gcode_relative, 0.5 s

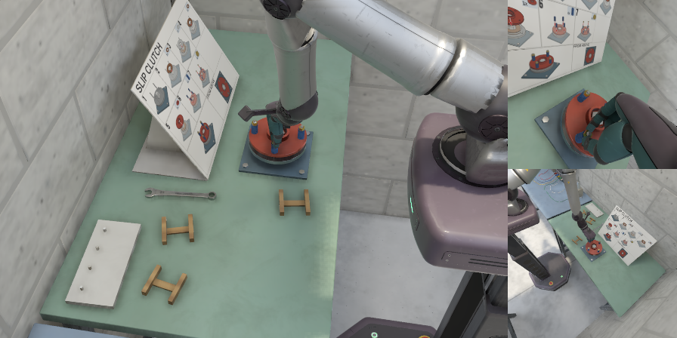R 418 -275 958, 0 0 -100, 36 -93 0, 1, tips 16 34 124, 17 57 125, 7 45 63, -10 43 56, -22 42 51. Base. Camera 308 679 1875, 11 -68 -73, -99 -16 0

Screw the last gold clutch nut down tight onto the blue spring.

G91 G1 X0.1 Y-0.7 Z-0.2 A0.0 B0.0 C-1.5 S0.0
M100 (thumb) -9.7 -3.3 2.8
M100 (index) -0.1 -3.6 -1.7
